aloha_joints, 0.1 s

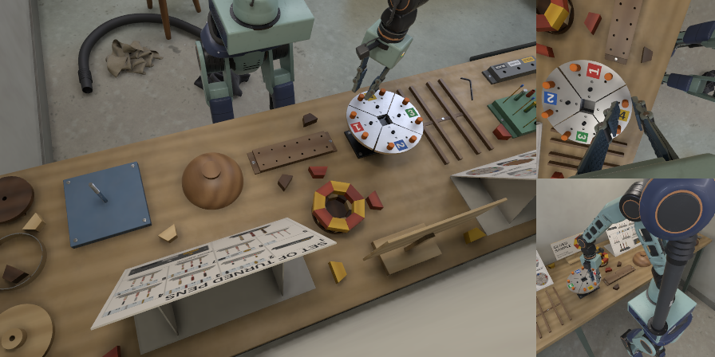R joints -59 18 -32 122 14 43 79, 363 204 972, 0 0 -100, -87 -50 0, 28. Torso joints 375. Base. Camera 855 -318 1662, -40 22 -89, 34 94 8
[-1.037, 0.314, -0.552, 2.129, 0.236, 0.759, 1.384, 0.21, 0.375, 0.000, 0.000, 0.000]

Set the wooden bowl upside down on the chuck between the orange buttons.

[-0.962, 0.263, -0.584, 2.171, 0.207, 0.763, 1.294, 0.49, 0.375, 0.000, 0.000, 0.000]
